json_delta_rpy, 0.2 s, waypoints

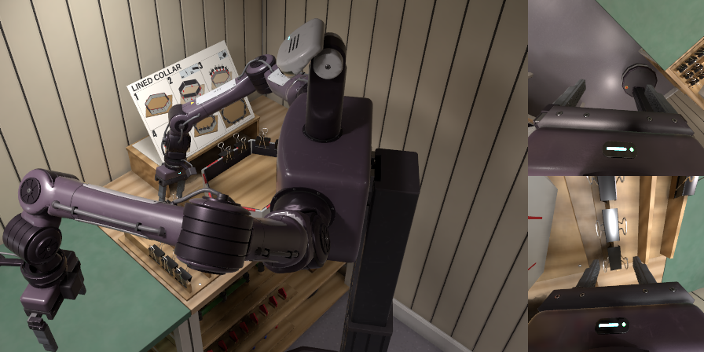R 535 -312 78, 15 23 -96, 54 79 28, 61. L 471 394 467, 0 0 -100, 0 -100 0, 110. Base. Camera 23 898 1313, 13 -74 -67, -99 -17 0

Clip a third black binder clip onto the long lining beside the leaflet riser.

{"right": {"position": {"x": 0.3, "y": 0.4, "z": -0.1}, "rotation": {"roll": -0.1, "pitch": -0.3, "yaw": -0.1}, "grip": 0.21}, "left": {"position": {"x": -0.3, "y": -0.1, "z": 0.1}}, "base": {"forward": -0.2, "left": 0.1, "turn_left": 0.0}}
